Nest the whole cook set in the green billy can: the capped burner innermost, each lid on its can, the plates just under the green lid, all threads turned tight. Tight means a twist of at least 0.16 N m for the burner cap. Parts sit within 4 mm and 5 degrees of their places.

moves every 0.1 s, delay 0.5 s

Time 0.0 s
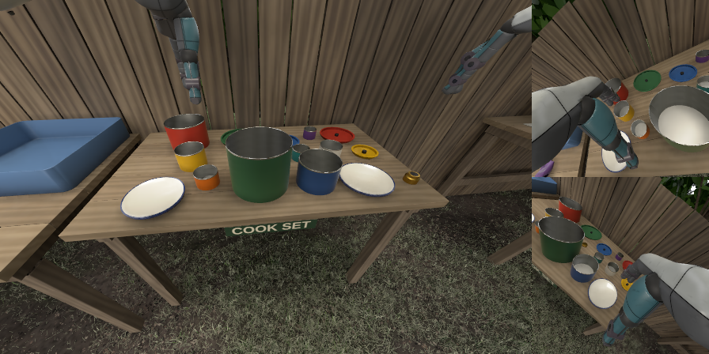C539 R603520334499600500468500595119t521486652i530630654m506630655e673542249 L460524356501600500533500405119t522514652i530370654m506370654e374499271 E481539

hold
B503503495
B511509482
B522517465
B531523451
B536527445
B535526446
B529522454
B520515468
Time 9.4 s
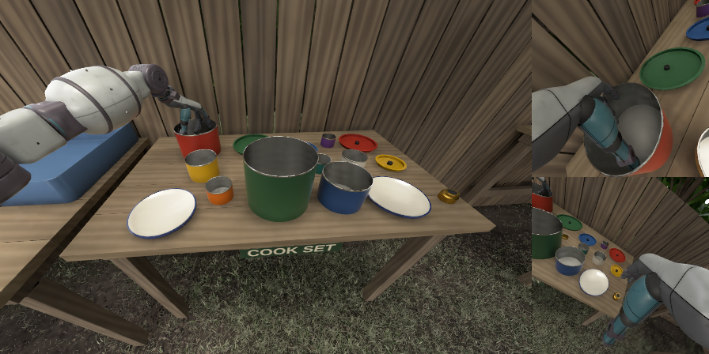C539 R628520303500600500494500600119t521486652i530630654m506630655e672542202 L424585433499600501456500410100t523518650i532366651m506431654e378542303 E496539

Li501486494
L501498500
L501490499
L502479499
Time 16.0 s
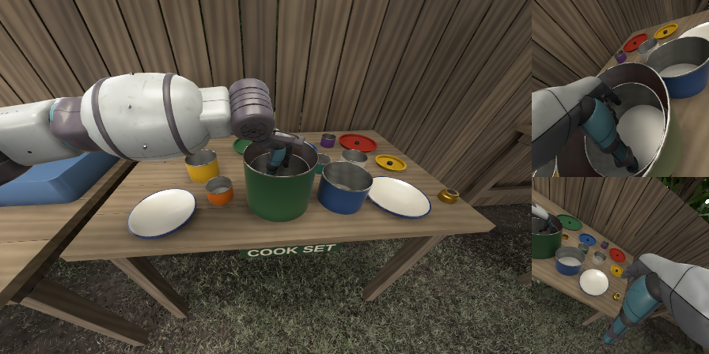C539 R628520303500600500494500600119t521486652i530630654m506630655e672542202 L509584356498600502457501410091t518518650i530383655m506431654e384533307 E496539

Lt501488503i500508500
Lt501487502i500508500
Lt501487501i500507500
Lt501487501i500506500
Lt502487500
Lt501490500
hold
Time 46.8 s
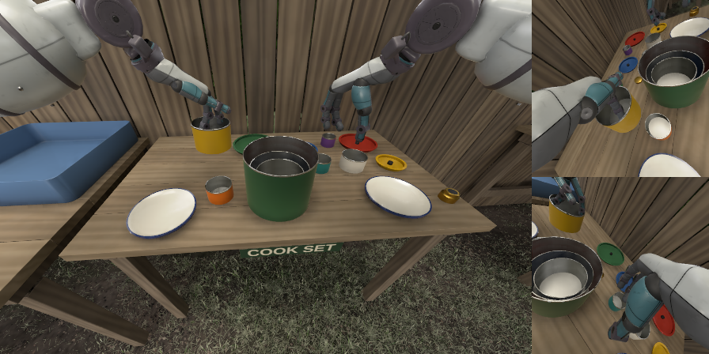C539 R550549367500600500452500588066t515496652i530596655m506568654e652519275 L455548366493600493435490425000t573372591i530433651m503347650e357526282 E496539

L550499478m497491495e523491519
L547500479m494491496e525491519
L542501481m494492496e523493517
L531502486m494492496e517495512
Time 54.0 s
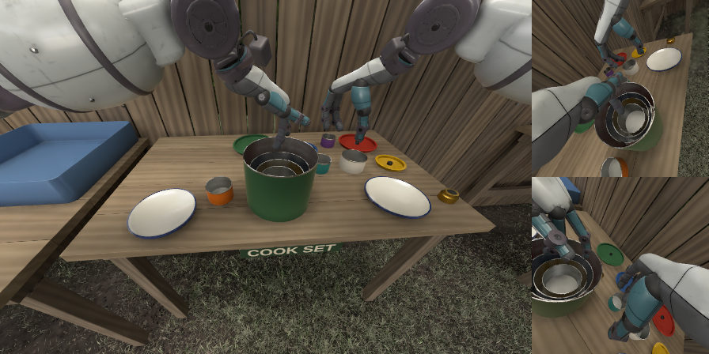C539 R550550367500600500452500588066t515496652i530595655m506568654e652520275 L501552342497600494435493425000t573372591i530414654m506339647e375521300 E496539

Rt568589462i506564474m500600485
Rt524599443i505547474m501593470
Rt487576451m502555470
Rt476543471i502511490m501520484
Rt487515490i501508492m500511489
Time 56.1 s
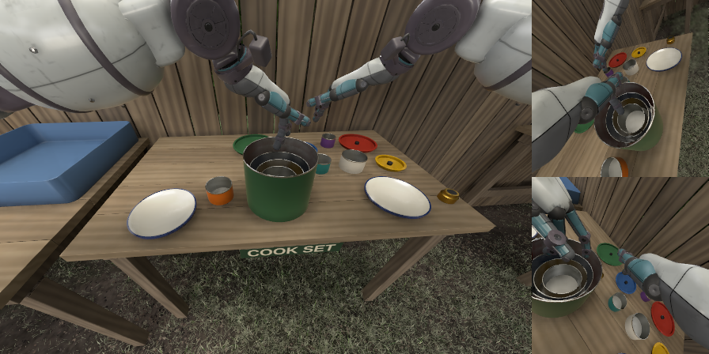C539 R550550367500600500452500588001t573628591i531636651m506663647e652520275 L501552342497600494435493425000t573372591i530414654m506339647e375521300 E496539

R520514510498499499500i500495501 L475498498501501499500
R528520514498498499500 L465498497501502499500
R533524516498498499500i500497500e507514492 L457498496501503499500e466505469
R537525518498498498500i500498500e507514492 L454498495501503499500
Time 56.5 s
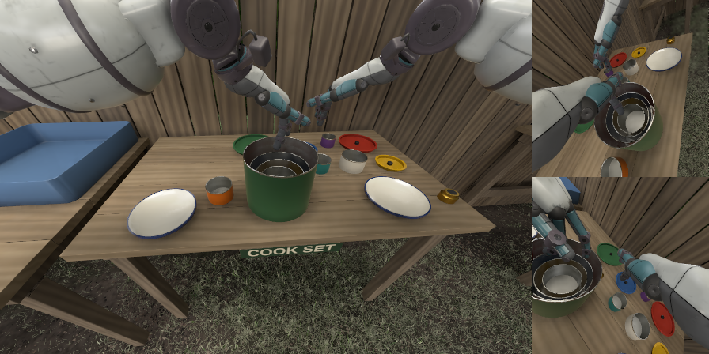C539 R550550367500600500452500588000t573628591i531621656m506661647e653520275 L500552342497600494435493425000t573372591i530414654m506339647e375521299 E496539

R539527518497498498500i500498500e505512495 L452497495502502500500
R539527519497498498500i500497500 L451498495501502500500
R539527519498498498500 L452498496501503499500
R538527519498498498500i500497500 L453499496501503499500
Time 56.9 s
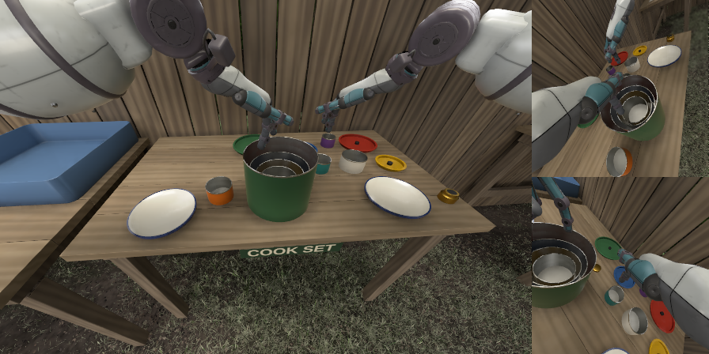C539 R562558372501600497450503586000t573628591i530616657m506661647e655524272 L486552341498600496432495426000t573372591i530414654m506339647e363524289 E496539

R535525517498498498500i500497500 L458498496
R531522515498498498500i500497500e499510503 L467498497500501500500
R524517511i500497499e499507502 L478498498500501500500e489500481
R515511507499499499500i500497499e499502502 L487500499500501500500
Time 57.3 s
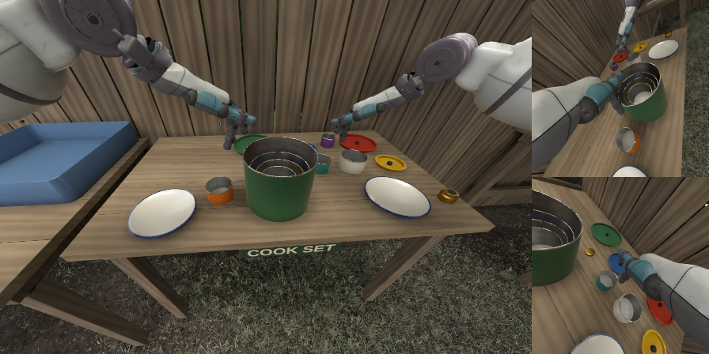C539 R579570380504600493447508584000t573628591i530612657m506661647e657528270 L465551339499600499430498429000t573372591i530414654m506339647e349528273 E496539

R508504504i500497499e499502502 L493499500
R504503502i500495499e500501500
R502501502i500495499
R501500501i500496499
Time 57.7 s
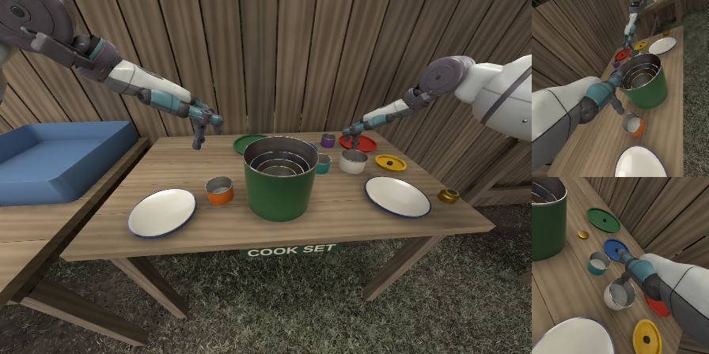C539 R592580386506599490445512583000t573628591i530608656m506661647e657531271 L451550338500600500428500431000t573372591i530414654m506339647e341531260 E496539

R501501500
hold
R500500500
hold
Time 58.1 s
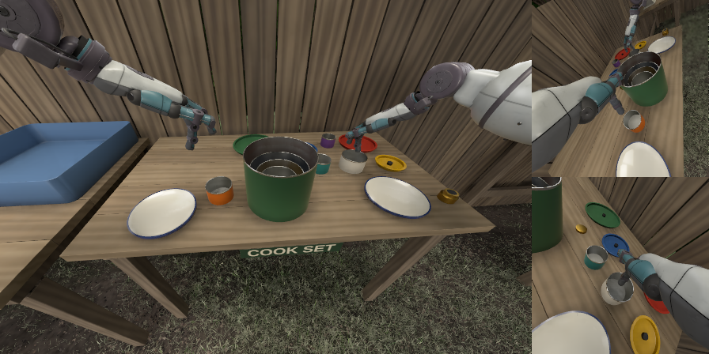C539 R595581388507599490444512582000t573628591i530603655m506661647e656532271 L449550338500600500428500431000t573372591i530414654m506339647e340531259 E496539

hold
R501504497
R504510493
R505516492
R504519494
R502519497
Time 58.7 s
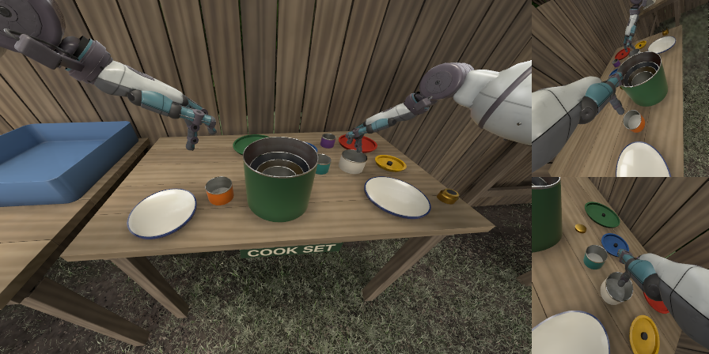C539 R595582388507599490445512582000t573628591i530601654m506661647e656532271 L449550338500600500428500431000t573372591i530414654m506339647e340531259 E496539

R500517500
R499513501
R498510501
R498506502e499504502
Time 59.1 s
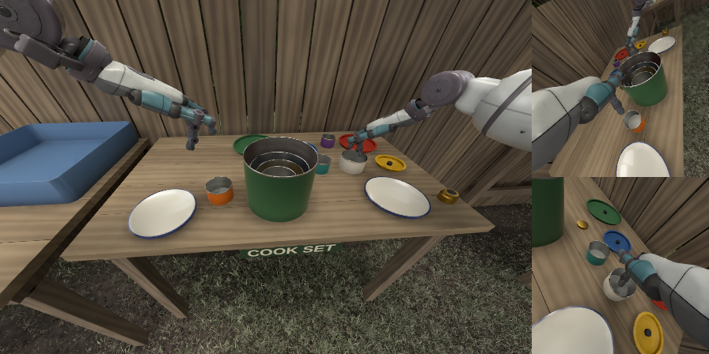C539 R597588385507599490445512582000t573628591i530601654m506661647e658533268 L449550338500600500428500431000t573372591i530414654m506339647e340531259 E496539

Re499503502
hold
R500499500
Ri500498500
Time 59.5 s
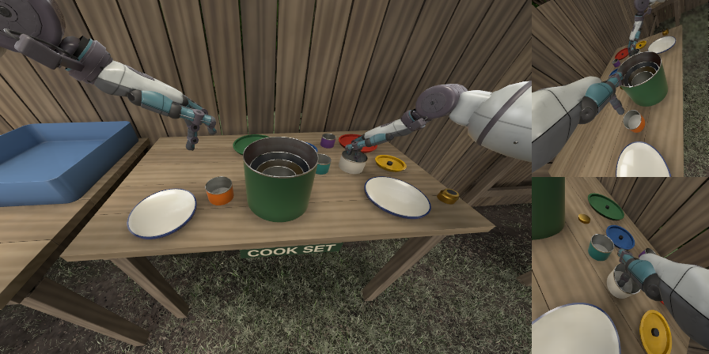C539 R596594385507599490445512582000t573628591i530601654m506661647e658534268 L449550338500600500428500431000t573372591i530414654m506339647e340531259 E496539

Ri500496501
hold
Ri500496501
Ri500495500
Ri500494500
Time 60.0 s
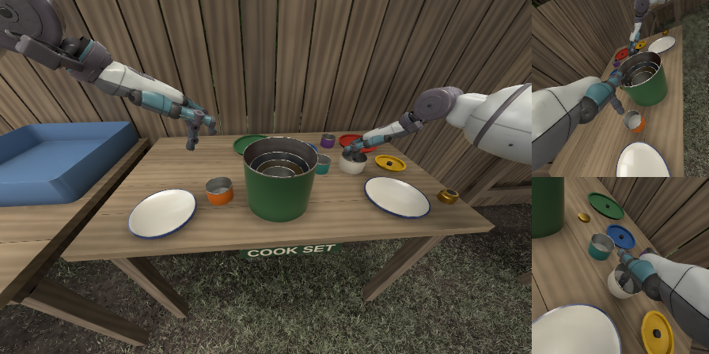C539 R596594386507599490445512582000t573628591i530601654m506660647e658535269 L449550338500600500428500431000t573372591i530414654m506339647e340531259 E496539

Ri500494500
Ri500495500m499500500
Ri500494500
Rm498502498
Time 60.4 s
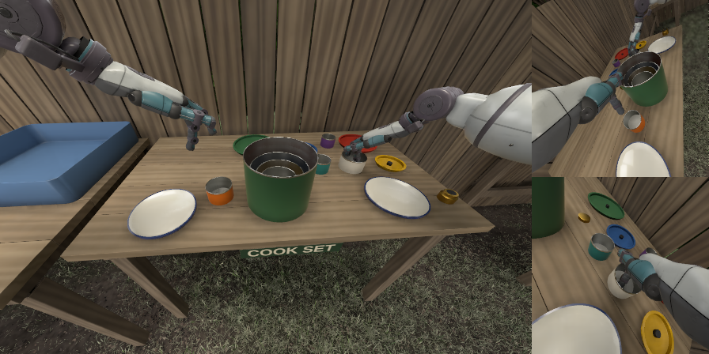C539 R596594386507599490445512582000t573628591i530595655m506660647e658535269 L449550338500600500428500431000t573372591i530414654m506339647e340531259 E496539

Rm498503497
Rm498505496
Ri501496499m498507496
Rm498505498
R500494500m499503499
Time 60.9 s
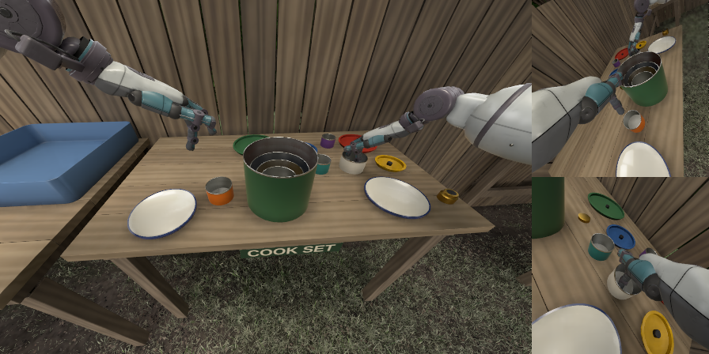C539 R596594386507599490445512582000t573628591i530591656m506658648e658535269 L449550338500600500428500431000t573372591i530414654m506339647e340531259 E496539

R499485499
R493473496m500503499
R486463492m500504498e500491499
R477459487m501505498e499491501
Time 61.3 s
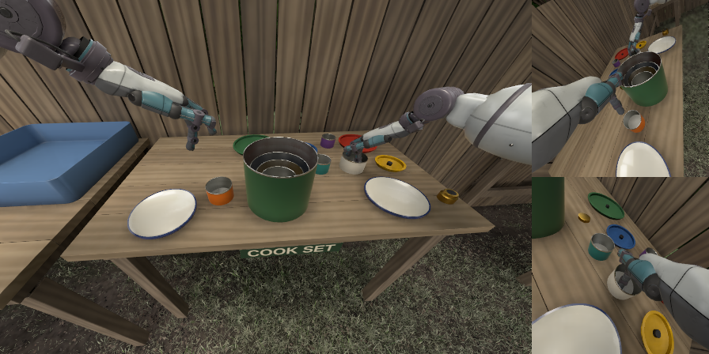C539 R596594386507599490445512582000t573628591i531592656m505658647e658535269 L449550338500600500428500431000t573372591i530414654m506339647e340531259 E496539

R470462482m500506497e499490501
R466465480m500507496e498489503
R464466479m498507496e497490504
R463466479m497507496
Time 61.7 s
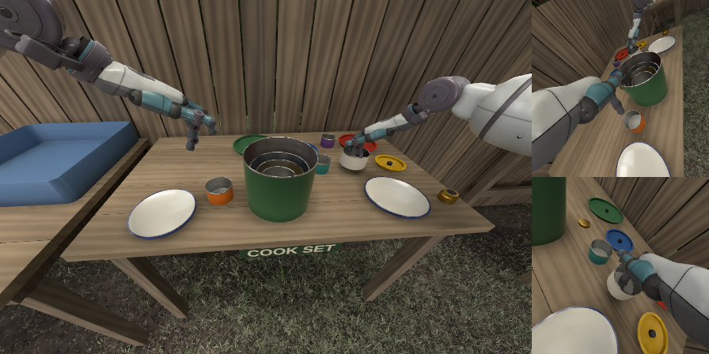C539 R593584384507599490445512582000t573628591i531591656m506657648e658532268 L449550338500600500428500431000t573372591i530414654m506339647e340531259 E496539

R463466478m496506496
R463466478m496506496
R463467479m496506496
R463470478m497506497e490486512
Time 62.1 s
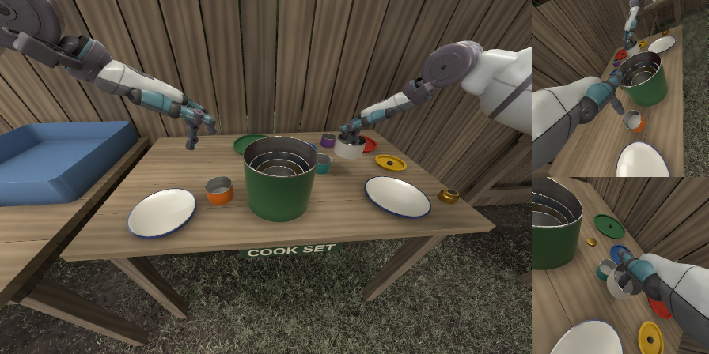C539 R579568376507599490445512582000t573628591i531591656m507659648e657527269 L449550338500600500428500431000t573372591i530414654m506339647e340531259 E496539

R461473477m499505497e489489514
R458481475m501505497
R455491474m502506497
R454497473m503505497
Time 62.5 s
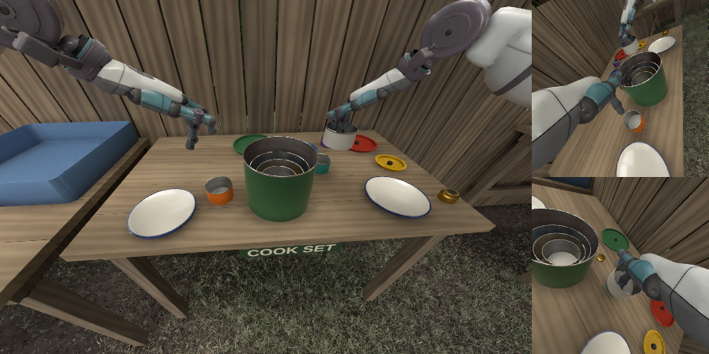C539 R563553366507599490445512582000t573628591i531592656m505658648e654520272 L449550338500600500428500431000t573372591i530414654m506339647e340531259 E496539

R454499473m502505498e484488517
R456500474m500504498e483490518
R460501476m497504498e483492518
R469501482m495504498 L500500500
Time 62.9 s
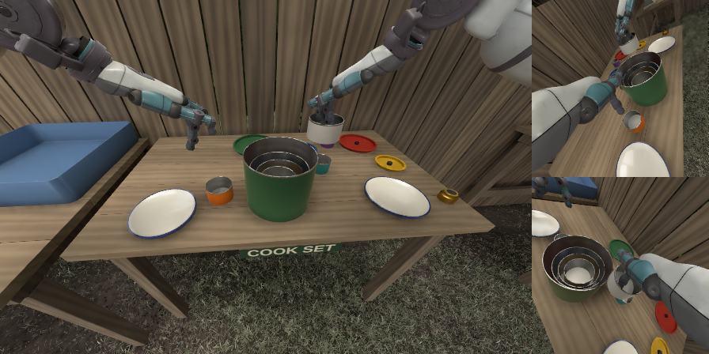C539 R545545355507599490445512582000t573628591i531592656m506659647e649515278 L449550338500600500428500431000t573372591i530414654m506339647e340531259 E496539

R480502488m495504498
R489501493m495505498
R495501496m496506497
R498501499m498506496
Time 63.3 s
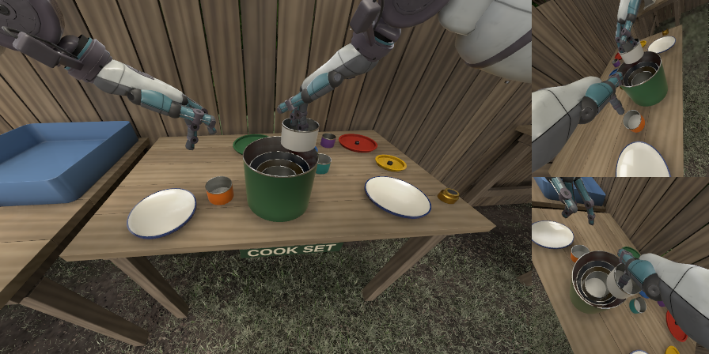C539 R526545344507599490445512582000t573628591i531591656m508659648e642510286 L449550338500600500428500431000t573372591i530414654m506339647e340531259 E496539

R499500500m500505497
R499500500m502505497
Rm504507496
Rm504507496
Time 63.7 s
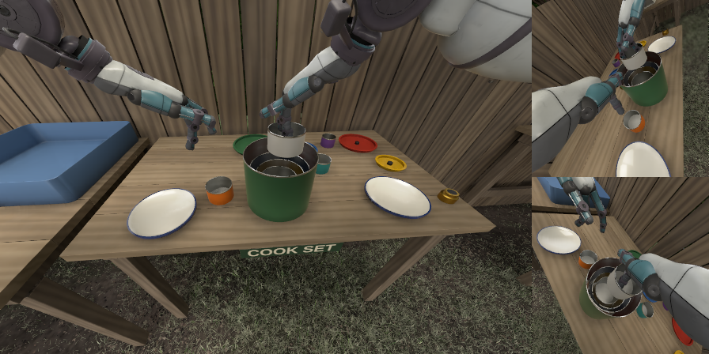C539 R519545340507599490445512582000t573628591i531592656m504658649e639508289 L449550338500600500428500431000t573372591i530414654m506339647e340531259 E496539

Rm502507496
Rm498506497
Rm497503498
R497504502500500499500i500497500
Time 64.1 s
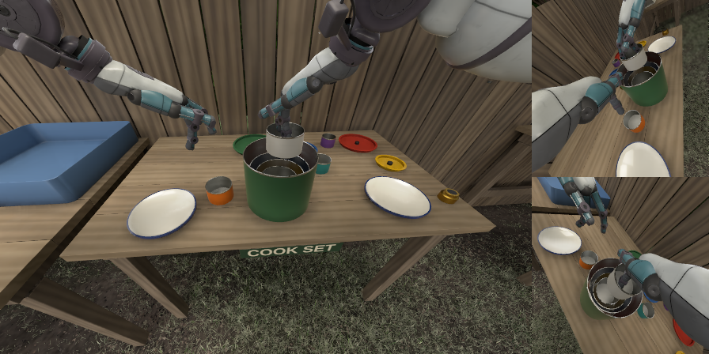C539 R519546340507599490445512582000t573628591i531591656m507659648e639508289 L449550338500600500428500431000t573372591i530414654m506339647e340531259 E496539

R493512505501500498500m497503498
R493526505501500497500m497503498e493507510
R496539503e497515508
R499549501m497503499e503520504
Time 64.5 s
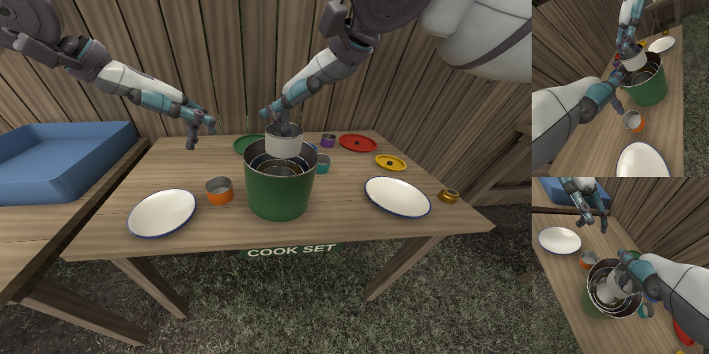C539 R519546340507599490445512582000t573628591i531592656m509660648e639508289 L449550338500600500428500431000t573372591i530414654m506339647e340531259 E496539

R501552499m498502499e505523502
R501552499e505524502
R500549499m499504498e503524503
R499542499m500504498
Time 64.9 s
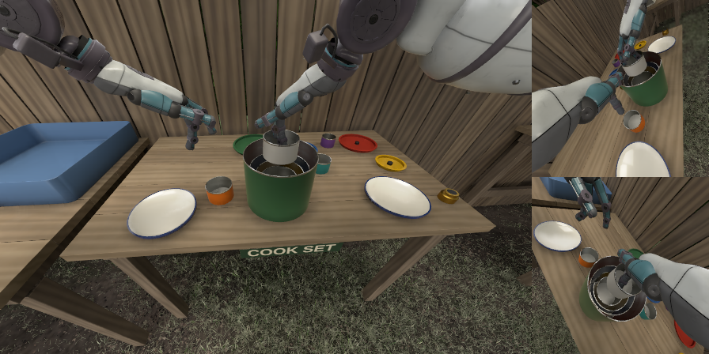C539 R517556342511599490445514582000t573628591i531592656m506659648e637511293 L449550338500600500428500431000t573372591i530414654m506339647e341531259 E496539

R500532499m501504498
R500520499m501504498
R500513499
R500507499
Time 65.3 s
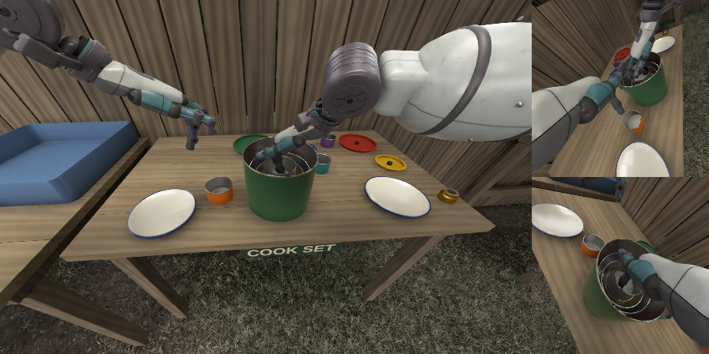C539 R517579342510599490445514583000t573628591i531592656m505658648e638521294 L449550338500600500428500431000t573372591i530414654m506339647e340531259 E496539

R500503500m499504498
Rm498504498
Rm497504498
Ri500498500
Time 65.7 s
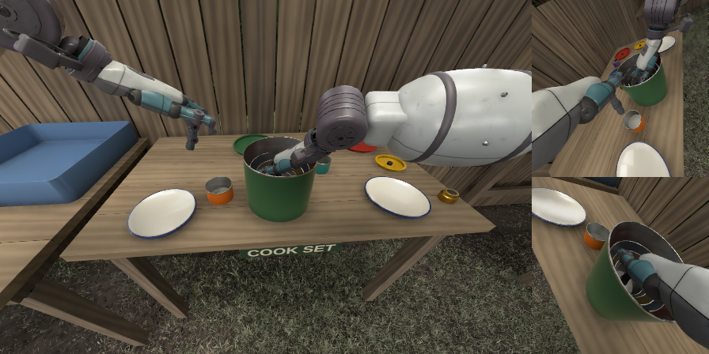C539 R517589342510599490445514583000t573628591i531592656m507659648e638525295 L449550338500600500428500431000t573372591i530414654m506339647e340531259 E496539

hold
hold
Ri500501500m500504498
Ri500504500m500503498
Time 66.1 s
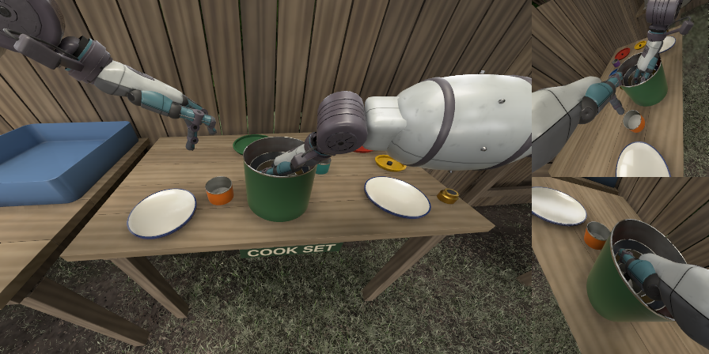C539 R517590342509599491445513583000t573629590i531592656m506659648e638525294 L449550338500600500428500431000t573372591i530414654m506339647e340531259 E496539

Ri500504500m501503498
Ri500504500m501502499
Ri500504500m502500500
Ri500504500m501499500
Ri500504500m500498501
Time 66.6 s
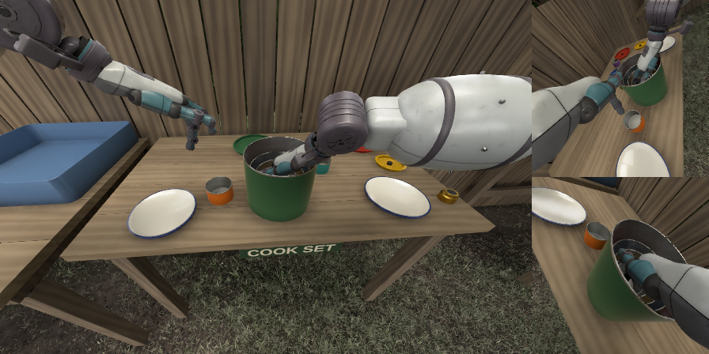C539 R517590342509599491445513583000t573629590i531594656m505660648e638525294 L449550338500600500428500431000t573372591i530414654m506339647e340531259 E496539

hold
hold
Rm499500500
hold
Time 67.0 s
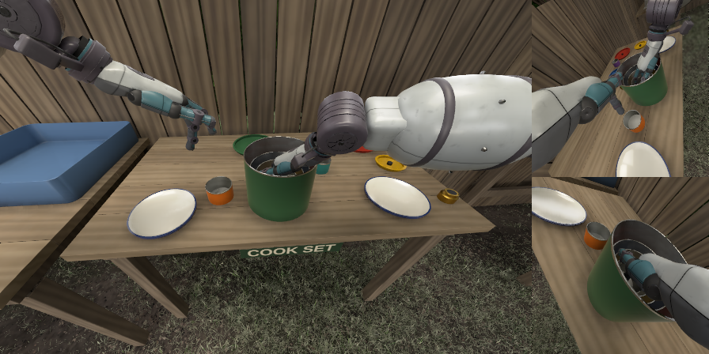C539 R517590342509599491445513583000t573629590i531599656m507662647e638525294 L449550338500600500428500431000t573372591i530414654m506339647e340531259 E496539

hold
R501492499
R502482498e502495498
R501468499
R501459500i499501499
R500451500e498478497
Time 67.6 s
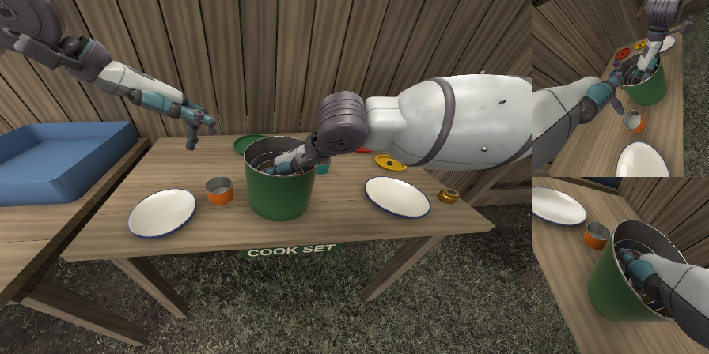C539 R517590342509599491445513583000t573629590i531602656m506660647e638525294 L449550338500600500428500431000t573372591i530414654m506339647e340531259 E496539

R500450500i499501499e496479498
R500454501i500501499e497481498
R500461501e495483499
R500473500e497488499
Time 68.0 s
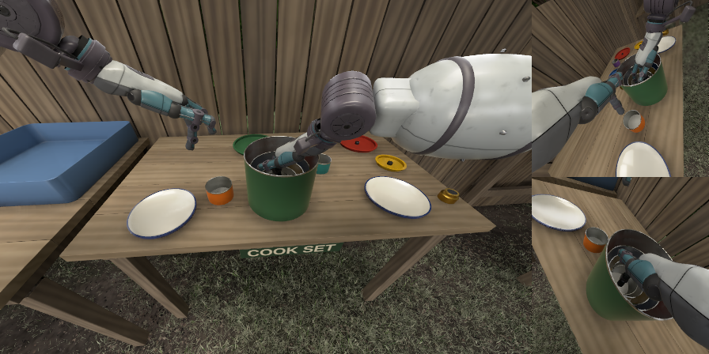C539 R517577342510599491445513583000t573628591i531602656m506660647e638520293 L449550338500600500428500431000t573372591i530414654m506339647e340531259 E496539

R499483500e498493500
R500491500
R500496500 L500500500
R500499501
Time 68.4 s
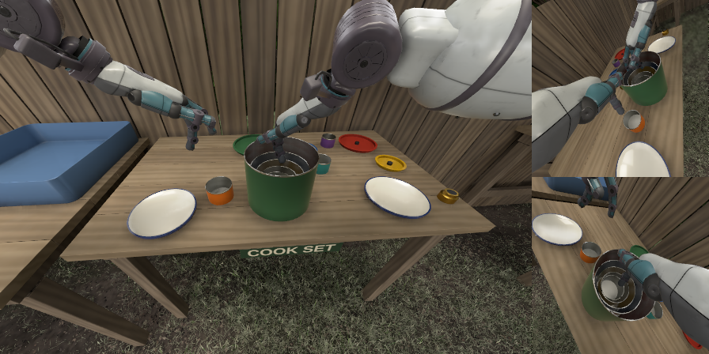C539 R517558341510599491445513582000t573628591i530603655m506660647e637512292 L449550338500600500428500431000t573372591i530414654m506339647e340531259 E496539

R500499501
hold
hold
hold
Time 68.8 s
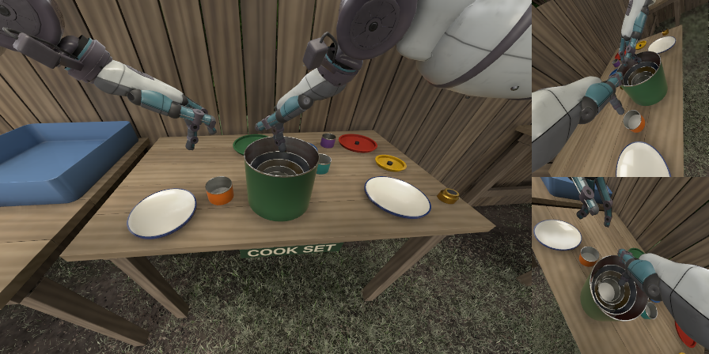C539 R517553341510599491445513582000t573628591i530603654m506660647e637510292 L449550338500600500428500431000t573372591i530414654m506339647e340531259 E496539

Ri500510500m500485506
hold
Ri500509500m500485506
Rm500485504
Rm500485504
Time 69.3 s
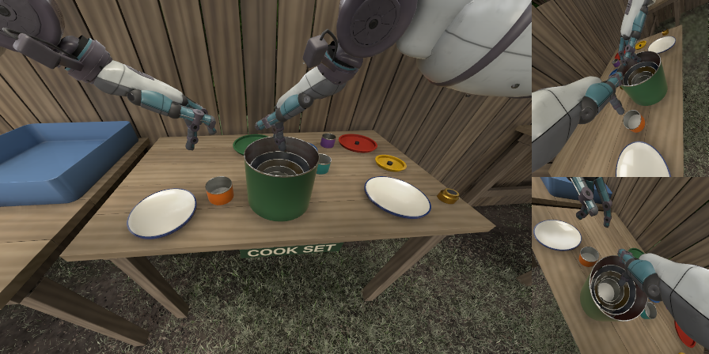C539 R517552342510599491445514582000t573628591i530603654m506660647e637509292 L449550338500600500428500431000t573372591i530414654m506339647e340531259 E496539

Rm500485503
Rm500488501
Rm500492500
Rm500494499
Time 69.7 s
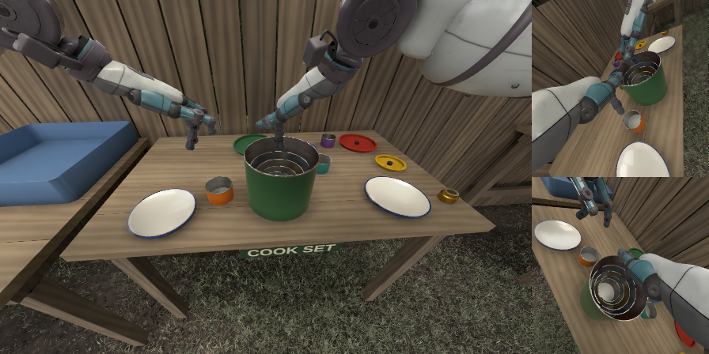C539 R517552342510599491445514582000t573628591i530614655m506641655e637509292 L449550338500600500428500431000t573372591i530414654m506339647e340531259 E496539

Rm500494499
Rm500495499
Rm500495499
Rm500496499
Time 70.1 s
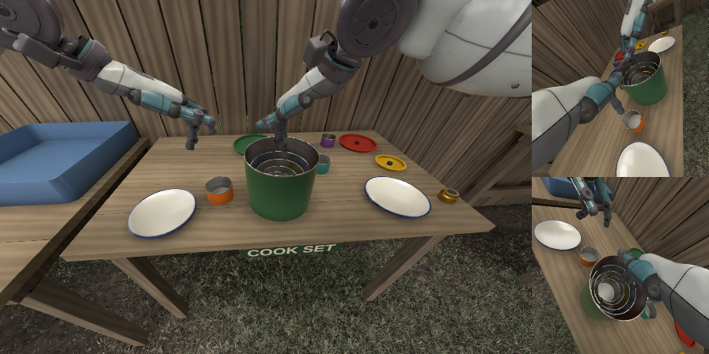C539 R517552342510599491445514582000t573628591i530614655m506624657e637509292 L449550338500600500428500431000t573372591i530414654m506339647e340531259 E496539

Rm500497499
hold
hold
hold
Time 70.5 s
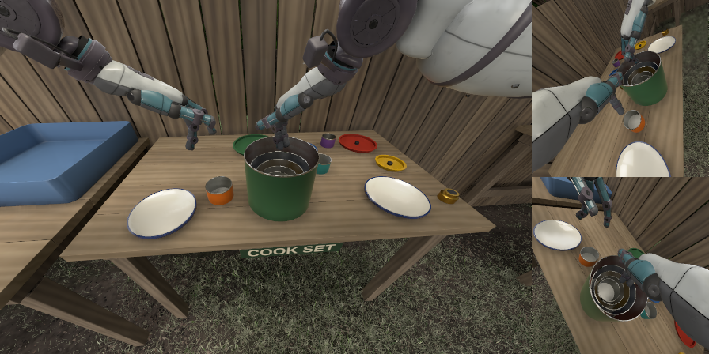C539 R517552342510599491445514582000t573628591i530614655m506616655e637509292 L449550338500600500428500431000t573372591i530414654m506339647e340531259 E496539

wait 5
R502505504497500499500
R504511508494501498500
R505523511492501497500
R505534511492500497500e494514510
R503545507495500498500e498520508
R501550502e500520505
R500545500e504520502
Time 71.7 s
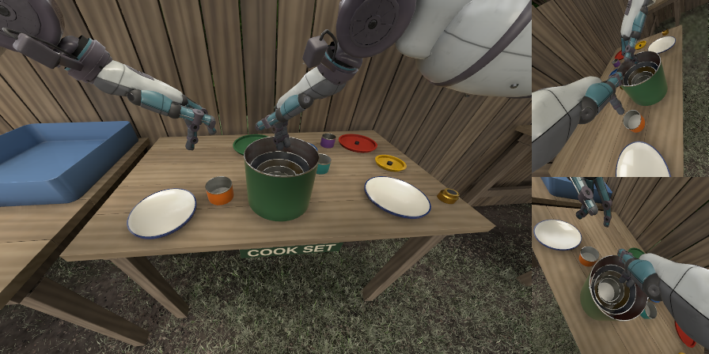C539 R518554343511599488445516582000t573628591i530614655m506615655e636510293 L449550338500600500428500431000t573372591i530414654m506339647e340531259 E496539

R500536499
R500527499
R500516500
R500509500
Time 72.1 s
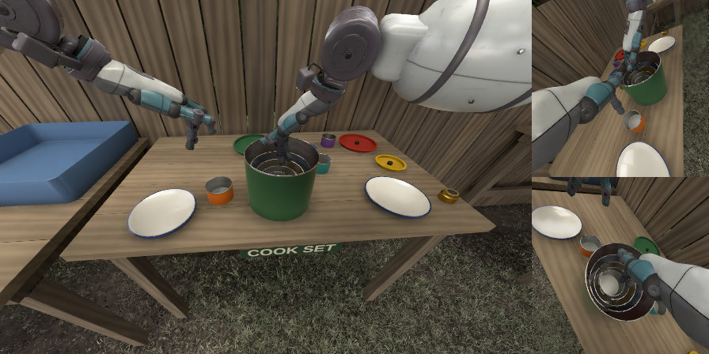C539 R520569346515597478447526580000t573628591i530614655m506615655e635516296 L449550338500600500428500431000t573372591i530414654m506339647e340530259 E496539

R500505500
hold
R500501500
hold
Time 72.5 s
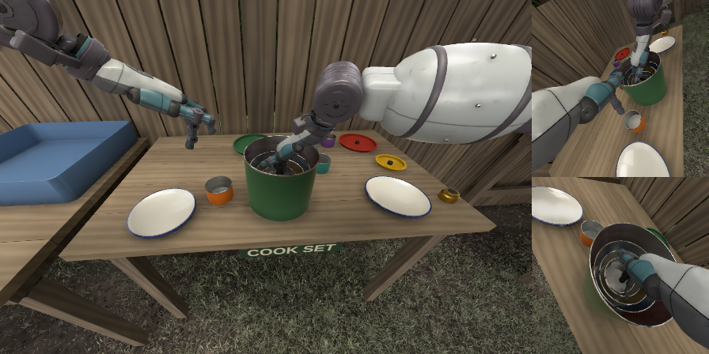C539 R520584346514597479447526581000t573628591i530614655m506615655e635521296 L449549338500600500428500431000t573372591i530414654m506339647e340531259 E496539

hold
hold
R502500500
R505500501
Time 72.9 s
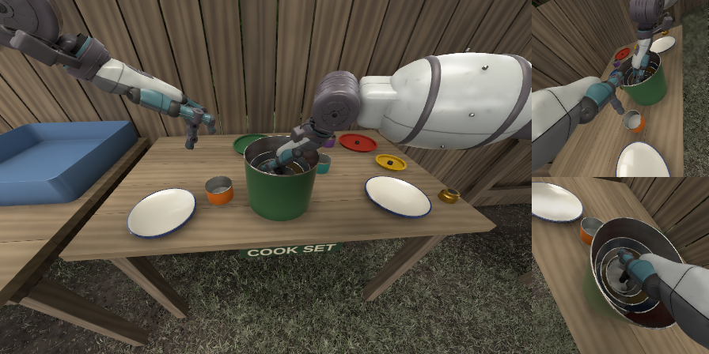C539 R520586346514597479447526581000t573628591i530614655m506615655e635522297 L449549338500600500428500431000t573372591i530414654m506339647e340531259 E496539

R506500501
R506500501
R505500501
R503500501
hold
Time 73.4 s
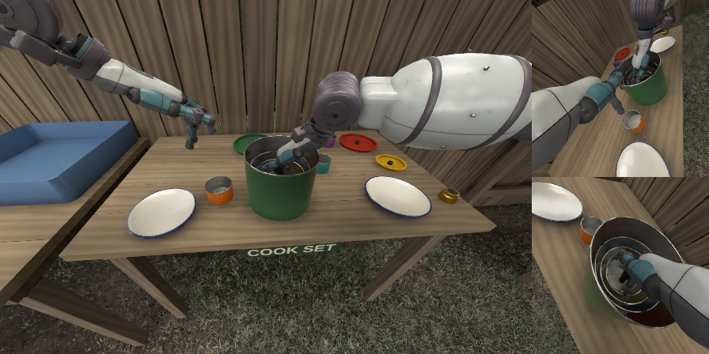C539 R521586346514597479447526581000t573628591i530614655m506615655e636522296 L449549338500600500428500431000t573372591i530414654m506339647e340531259 E496539

R501500500
hold
Rm499500499
hold
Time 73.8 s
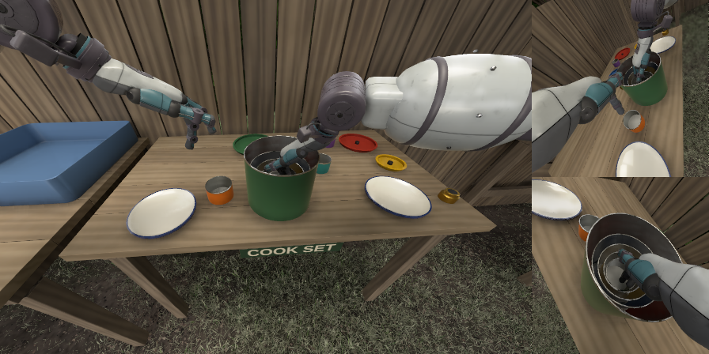C539 R523586346514597479447526581000t573628591i530614655m506615655e637522295 L449549338500600500428500431000t573372591i530414654m506339647e340531259 E496539

hold
Rm500500501
hold
hold
R494496499e496501503
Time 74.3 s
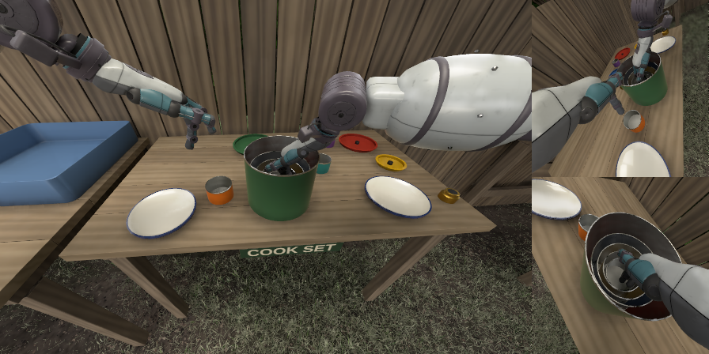C539 R523586346514597479447526581000t573628591i530614655m506615654e638522294 L449549338500600500428500431000t573372591i530414654m506339647e340531259 E496539

R488489498e492497508
R490475499e492488505
R494462500e494484502
R495453500e494481501
R495452500e492480502
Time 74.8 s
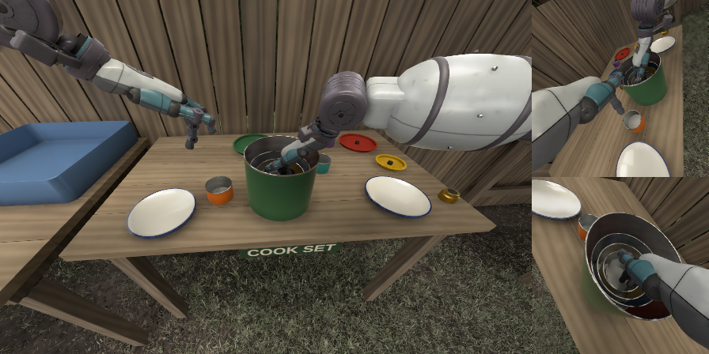C539 R522585346514597479447525581000t573628591i530614655m505615655e637522295 L449550338500600500428500431000t573372591i530414654m506339647e340531259 E496539

R494456501
R494464501
R496475500
R498484501
